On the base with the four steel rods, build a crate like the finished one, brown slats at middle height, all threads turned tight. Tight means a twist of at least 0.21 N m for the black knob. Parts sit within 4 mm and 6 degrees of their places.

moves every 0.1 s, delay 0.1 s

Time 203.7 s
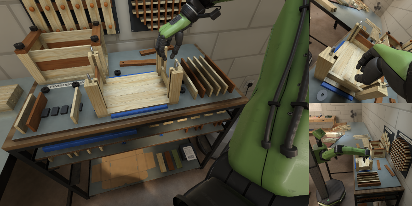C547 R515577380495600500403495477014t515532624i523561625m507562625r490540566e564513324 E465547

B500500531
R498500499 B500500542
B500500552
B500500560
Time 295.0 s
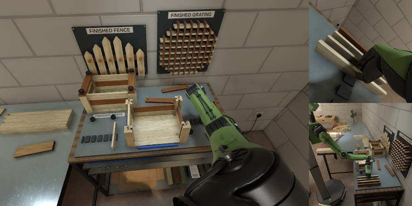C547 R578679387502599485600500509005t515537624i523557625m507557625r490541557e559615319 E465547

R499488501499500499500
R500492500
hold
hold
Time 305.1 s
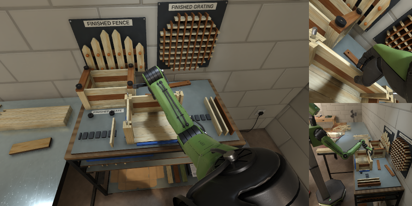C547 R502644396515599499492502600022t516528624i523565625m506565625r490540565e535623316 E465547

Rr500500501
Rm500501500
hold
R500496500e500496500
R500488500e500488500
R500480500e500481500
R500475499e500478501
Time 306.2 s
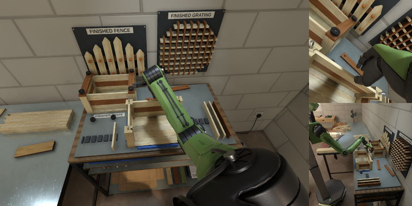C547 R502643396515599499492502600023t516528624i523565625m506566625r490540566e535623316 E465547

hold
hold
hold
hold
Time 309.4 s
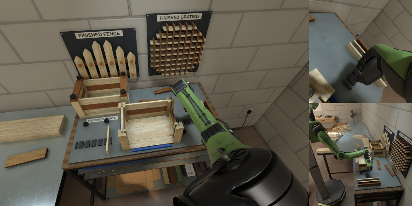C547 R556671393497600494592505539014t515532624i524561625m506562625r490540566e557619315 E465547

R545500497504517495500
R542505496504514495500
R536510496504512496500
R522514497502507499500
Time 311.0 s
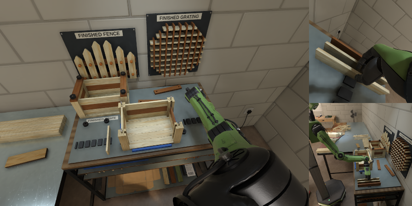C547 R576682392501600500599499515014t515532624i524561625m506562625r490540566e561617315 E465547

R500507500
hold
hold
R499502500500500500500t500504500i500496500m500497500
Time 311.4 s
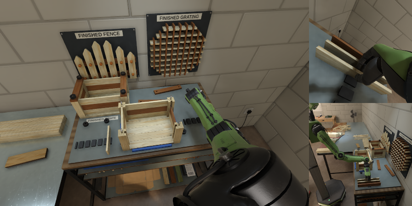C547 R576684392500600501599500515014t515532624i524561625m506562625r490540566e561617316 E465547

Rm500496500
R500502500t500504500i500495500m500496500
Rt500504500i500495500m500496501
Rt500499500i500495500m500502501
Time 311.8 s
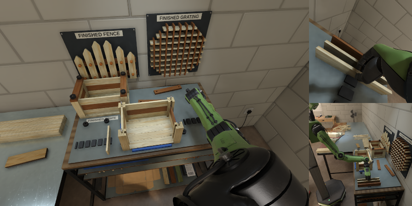C547 R576684392500600501599500515007t515535625i524557626m506557625r490540566e561618316 E465547

Rt500504498i500499499m500500499
Rt501509497i499498498m500498498r500500497
Rt501514496i499496498m500496498
Rt501512496r500500497
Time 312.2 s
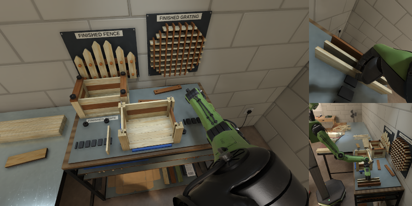C547 R576684392500600501599500515005t515536624i524557625m506557624r490540564e561617316 E465547

Ri499494498r500500497
Rm500495498r500500497
Rt501510497r500500497
Rr500500497
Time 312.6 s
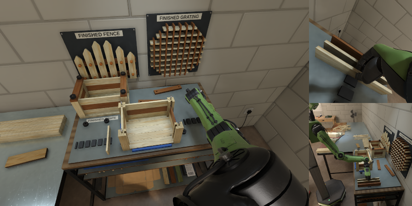C547 R577684392500600501599500515005t515537624i524557625m506557624r490540560e561618316 E465547

hold
R499500501r500501497
R499497501
R499495501499500500500
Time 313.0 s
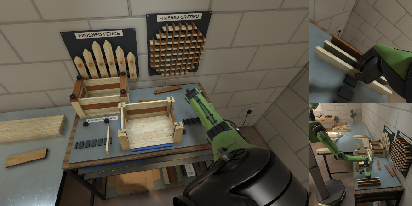C547 R576684392500600500599500515005t515536624i524557625m506557624r490541557e561617315 E465547

R499492501499500499500r500501499
R499489501
R499488500499500499500
R500492500
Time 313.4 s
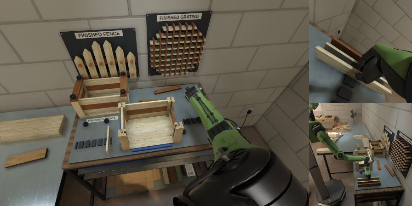C547 R576680392501600499599499515005t515536624i524557625m506557624r490542556e561617316 E465547

hold
R500499500
hold
hold
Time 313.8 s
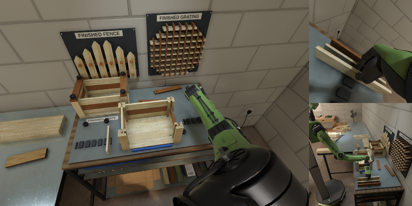C547 R576679392502600499599499515005t515536624i524557625m506557624r490542556e561617316 E465547

hold
hold
hold
hold
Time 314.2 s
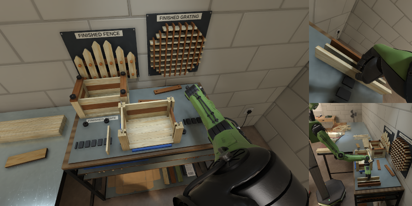C547 R576679392502600499599499515005t515536624i524557625m506557624r490542556e561617316 E465547

hold
hold
hold
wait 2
R496492503500497500500
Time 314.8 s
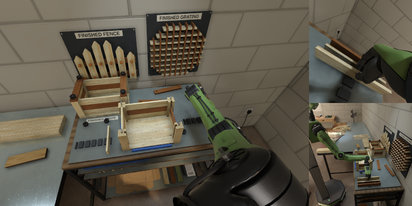C547 R576679392502600499599499515005t515536624i524557625m506557624r490542556e561617316 E465547

R491483506500495500500
R485474509501492499500
R481467510501490499500
R477461509500488499500
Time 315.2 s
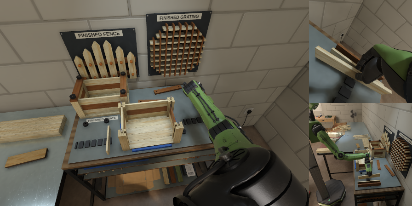C547 R571669395503600500597498526005t515536624i524557625m506557624r490542556e563616316 E465547

R473457507500486499500
R471456503501485499500
R469456500501485499500
R467458496501484499500
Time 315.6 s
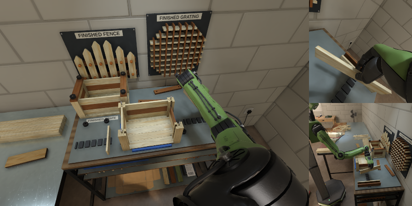C547 R559650397505600502589495546005t515536624i524557625m506557624r490542556e564614317 E465547

R465461491501483499500
R463465486501483499500
R462470483500483500500
R461477480499482500500
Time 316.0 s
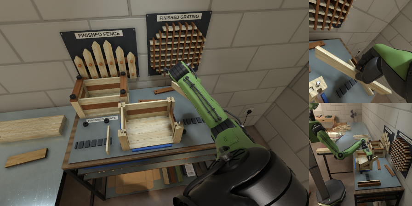C547 R543635392506600505575493566005t515536624i524557625m506557624r490542556e563615317 E465547

R460484478499482501500
R460492477499482501500
R462498477498482502500
R462503477497482502500
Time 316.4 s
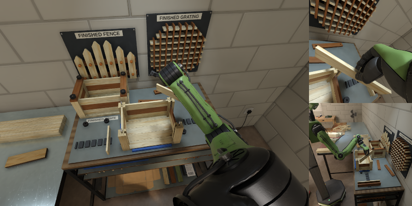C547 R527630382503600504554495584005t515536624i524557625m506557624r490542556e558620314 E465547

R463506476497482502500
R464507476497482502500
R465507475498482502500
R467505473498482502500
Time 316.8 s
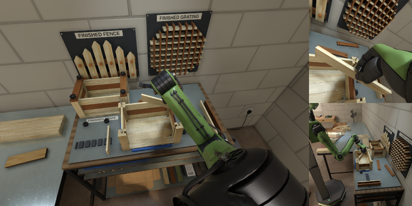C547 R512633371500600501530499596005t515536624i524557625m506557624r490542556e551627307 E465547

R470502472499482501500
R474498471500482500500t502511497r500501500
R479496470500482499500
R483498469500482498500
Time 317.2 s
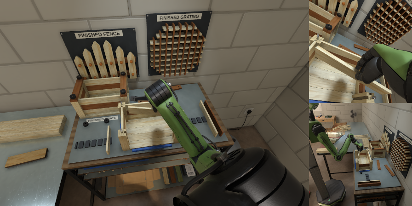C547 R501633359500600501503499600005t516537624i524557625m506557624r490543556e545633300 E465547

R487503471500484498500
R491513480499489498500
R495522490497494499500
R498522496
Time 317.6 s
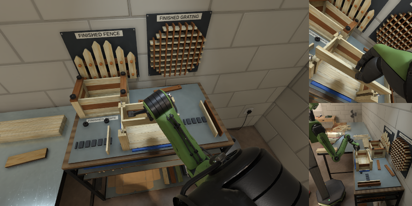C547 R498636351502600500486500599005t516537624i524557625m506557624r490543556e543636294 E465547

R499515499
R500510499
R500507499499500500500
R500504499
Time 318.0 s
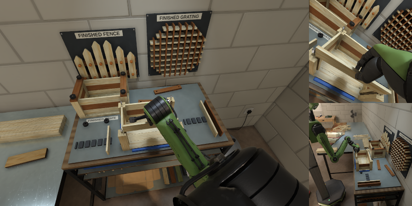C547 R498642350502600498485502599005t516537624i524557625m506557624r490543556e545638289 E465547

R499501500
hold
hold
R501500502500500499500
R501501503499499498500
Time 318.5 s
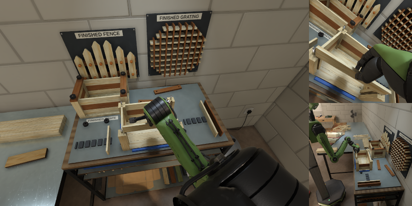C547 R498643350503600498485503599005t516537624i524557625m506557624r490543556e545638289 E465547

hold
hold
R500503499
R501506499
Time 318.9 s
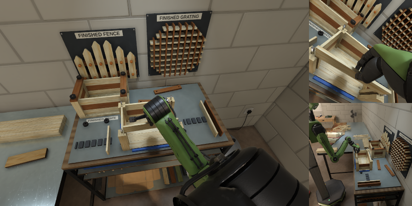C547 R498644351504600497484504599005t516537624i524557625m506557624r490543556e545638289 E465547

R501506500
R500502502
R498501500500500501500
R497501498
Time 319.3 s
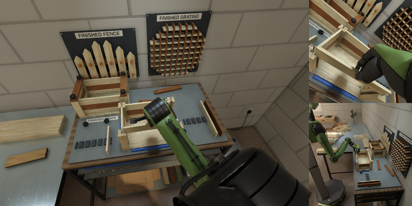C547 R498645351504600497484504599005t516537624i524557625m506557624r490543556e545638288 E465547

R498502499
R500502501
R500504501
R500504499
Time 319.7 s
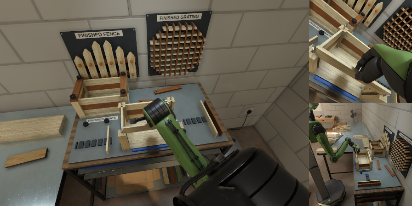C547 R497646351503600497484504599005t516537624i524557625m506557625r490543556e545639288 E465547

R500503499
R501501500
hold
hold
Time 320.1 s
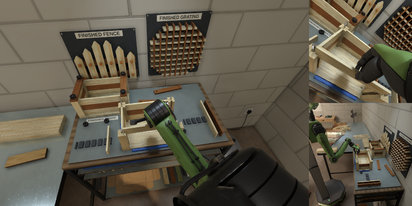C547 R498648351503600497484504599005t516537624i524557625m506557624r490543556e546639287 E465547

hold
Rt503519492i498490496m499492496r500500501
Rt504530485i497485493m499486493
Rt504532484i496483493m499485492
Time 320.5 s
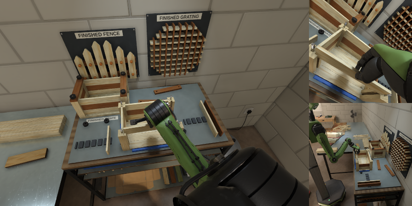C547 R498648351504600497484504599004t516538624i524557625m507557624r490543557e546639287 E465547

Ri496483492m499484492r500500499
hold
hold
Rt504532484i495484493m495485492
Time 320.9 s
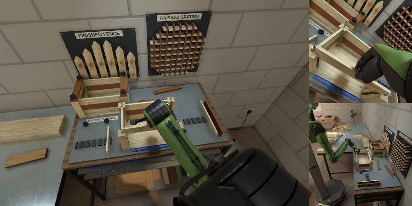C547 R498648351504600497484504599003t516537624i526556625m510556624r490543556e546639287 E465547

R499503500e500504500
R499510500e500510500
R500517500m502487493e500517499
R500523500t504520489i497486494e501521498
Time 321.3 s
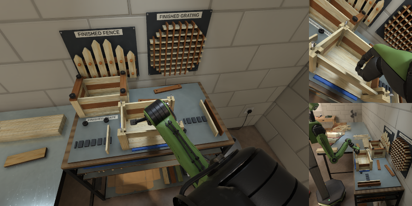C547 R498648351503600497484504599000t516550620i524553624m504546619r490543556e546639287 E465547

R500527500t499491505i500500501m502508506r500497510e501522497
R499526499t499493505i500498501m501505506e501522497
R499522499t499494503i499497500m501505504e500521499
R499519500t500509497i497491497m500498500r500500501e500521501
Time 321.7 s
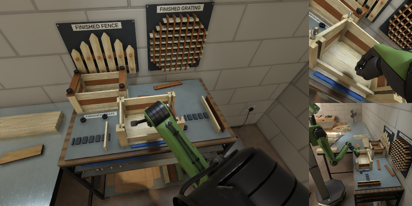C547 R498650351503600496484504599000t517547623i525555626m506548623r490540565e547639286 E465547

R500496500500500500500t501522489i496485494m499492496r500500497e498502504
R500487500t503529483i495481491m499489493e500486499
Rt503527484r500500497
Rt503524485i495483492m500492495r500500497
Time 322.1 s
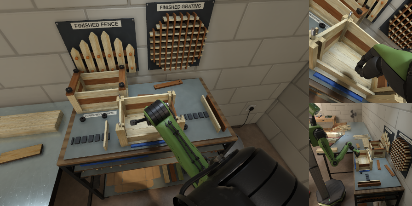C547 R498650351503600496484504599000t516551621i523554626m505545621r490540562e547639286 E465547

Rt503523485
Rt502518488i497485494m499497499r500500497
R500494500t499509494i496493498m499501502r500501497e500495500
R500485500t499498499i498500500m500505503e500486500
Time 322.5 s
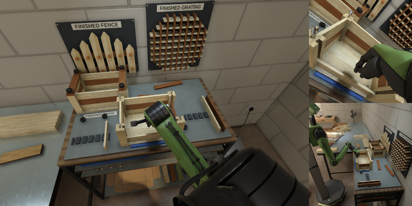C547 R498650351503600496484504599000t515559616i524547624m504541620r490540558e547639285 E465547

R500478500t499487505i500504502m501509505r500501497e500479501
R500477500t498486506i501504501r500501498e500478500
R500480500t497487505i501503501m500509505r500501500e500479499
R500487500i501502501r500500503e501485499
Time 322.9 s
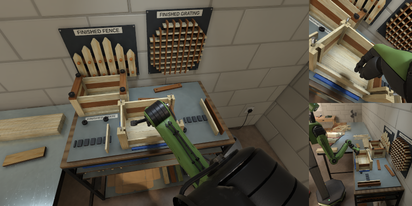C547 R498649351503600497484504599000t516557617i525550625m505542620r490542556e546639286 E465547

Rt496487504
Ri501503501r500500503
Rt495487504m499510505
Ri502503501r500500501
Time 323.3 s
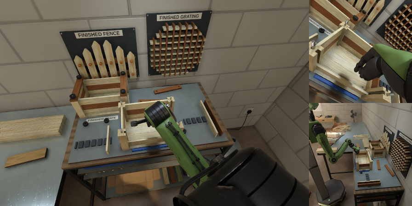C547 R498650351503600496484504599000t516555616i526550625m505541620r490542560e547639286 E465547

Rt495487504m499511505
R501500503500501500500i502504501r500499501
R505503510500504499500t494483504i502507501m499514505r500499502
R510507519499507498500t494477505i503513503m499519506r500499505
R516511528499511498500t494475505i503516503m499520506r500499505
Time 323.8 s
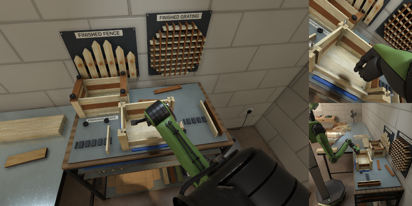C547 R499651354504600496488504599000t516550617i528554626m504547621r490541561e548638289 E465547

R522512534499514498500i500507501
R528511536500516497500t500494501m501504500
R532510535500518497500t501499501i498499499
R535508532500519497500t502501501i498498499
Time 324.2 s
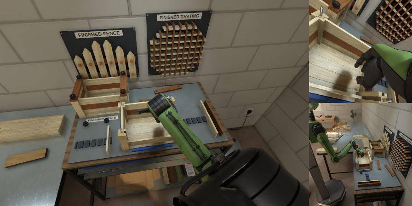C547 R509656368507600493509506599019t511529621i528564628m504563625r490540566e552633297 E465547

R535505527499518497500t502501501i497499499m501500500
R535503522499518497500t502501501i498499499
R535502518500518497500t502501501m501499500
R534502514500518498500t501501501i499499499
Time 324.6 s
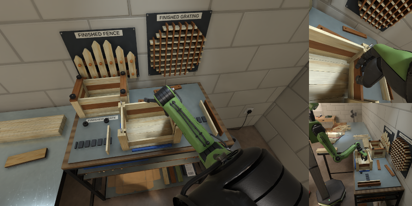C547 R522658378508599490533507594018t513530622i525563627m505563625r490540566e555629303 E465547

R532503511499518498500t501501501
R529504511499518499500
R528507512500519499500
R528510514501519500500t501501501i499500500
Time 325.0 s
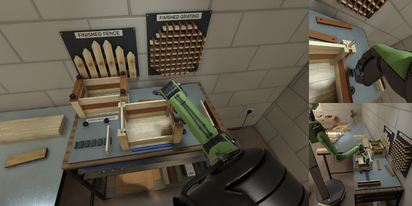C547 R536660384507599486560507579015t514531624i524562626m506562625r490540566e558624309 E465547

R530512516502518500500
R534513516502518500500
R538513516502518499500
R544511513503518498500
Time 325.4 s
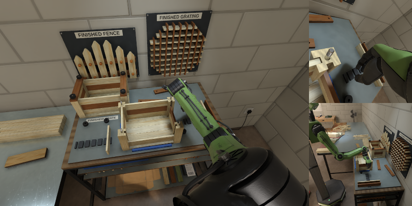C547 R548665390503599487578506563015t515532625i524562626m506562625r490540566e558621313 E465547

R549508510503518497500
R552505507503517496500
R554503505504517496500
R553503501504516496500
